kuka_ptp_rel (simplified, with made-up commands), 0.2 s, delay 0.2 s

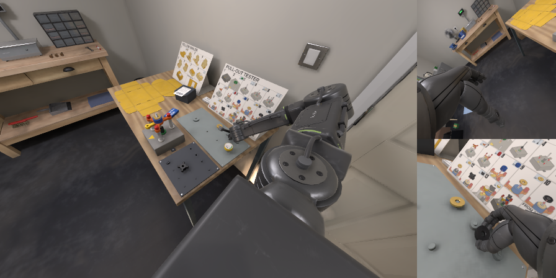R joints 84 93 -128 112 16 -60 139, 365 -545 15, 26 -3 -96, 24 -97 10, 30, tips 13 17 104, 20 59 105, 5 60 105, -8 34 54, -18 33 48. L joints 136 54 -119 118 84 -68 64, 501 202 342, 0 0 -100, -100 0 0, 81, tips 13 10 103, 18 -89 104, 3 -90 105, -11 -90 102, -24 -88 86. Torso joints 735. Base. Head -48 49. Camera 105 -59 595, 44 -49 -75, -74 -67 0

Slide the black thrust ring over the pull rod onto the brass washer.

R: PTP_REL {A1 1.45, A2 3.52, A3 3.76, A4 3.17, A5 3.03, A6 -2.16, A7 -5.92}
R: GRIP(14.3)
R: SET_thumb({thumb_x -0.9, thumb_y -4.7, thumb_z 1.1})
R: SET_index({index_x 0.2, index_y 1.9, index_z -0.9})
R: SET_middle({middle_x 0.1, middle_y 1.8, middle_z -0.1})
R: SET_ring({ring_x 0.1, ring_y -0.1, ring_z -1.5})
R: SET_little({little_x -0.4, little_y 0.1, little_z -1.2})
